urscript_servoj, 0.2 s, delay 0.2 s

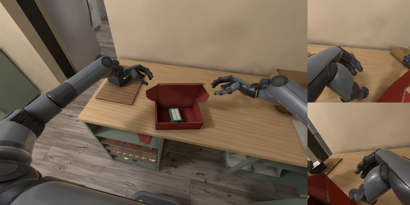R joints 34 63 -35 90 122 -40 11, 638 -186 966, -13 85 -51, 99 16 1, 36, tips 17 21 124, 26 73 124, 6 73 124, -13 40 66. L joints 31 54 -28 91 109 -45 17, 637 154 962, -16 -85 -51, -98 20 -1, 37, tips 17 -20 123, 26 -73 124, 6 -74 124, -13 -41 67. Torso joints 658. Base. Head 12 50. Camera 127 16 1409, 63 13 -77, 21 -98 0
servoj([0.5978, 1.0958, -0.6027, 1.5664, 2.1230, -0.6989, 0.1960]) # right
rq_move(160) # right
set_thumb([0.017, 0.021, 0.124]) # right
set_index([0.026, 0.073, 0.124]) # right
set_middle([0.006, 0.073, 0.124]) # right
set_ring([-0.013, 0.040, 0.066]) # right
servoj([0.5465, 0.9483, -0.4882, 1.5824, 1.9062, -0.7784, 0.2930]) # left
rq_move(155) # left
set_thumb([0.017, -0.020, 0.123]) # left
set_index([0.026, -0.073, 0.124]) # left
set_middle([0.006, -0.074, 0.124]) # left
set_ring([-0.013, -0.041, 0.067]) # left
set_torso([0.658])
set_base([0.000, 0.000, 0.0000])
set_head([0.2071, 0.8731])

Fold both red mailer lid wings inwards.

servoj([0.6105, 1.0762, -0.5421, 1.5105, 2.1332, -0.9128, -0.0590]) # right
rq_move(167) # right
set_thumb([0.017, 0.022, 0.124]) # right
set_index([0.026, 0.072, 0.124]) # right
set_middle([0.006, 0.072, 0.124]) # right
set_ring([-0.013, 0.040, 0.065]) # right
servoj([0.5465, 0.9487, -0.4887, 1.5836, 1.9048, -0.7774, 0.2946]) # left
set_index([0.026, -0.074, 0.124]) # left
set_base([0.000, 0.000, 0.0001])
